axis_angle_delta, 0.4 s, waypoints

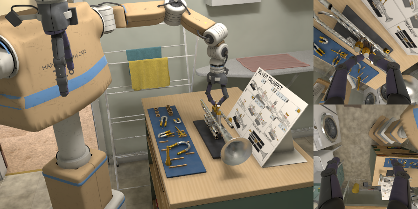R 297 -259 569, 0 0 -100, -57 82 0, 126, tips 0 -74 146, 0 74 147. L 430 469 184, 0 0 -100, 97 -23 0, 9, tips 0 14 145, 0 -11 145. Base. Camera 728 -716 784, -40 80 -44, 91 42 -6

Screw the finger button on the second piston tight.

right position: 0.0 0.1 0.0; rotation: 0.73 -0.56 -0.39 0.2
left position: 0.1 0.2 0.0; rotation: -0.13 0.16 -0.98 0.7; gripper: 1.5; thumb: 0.0 0.3 0.0; index: 0.0 -0.3 0.0
base: 0.0 0.0 0.0
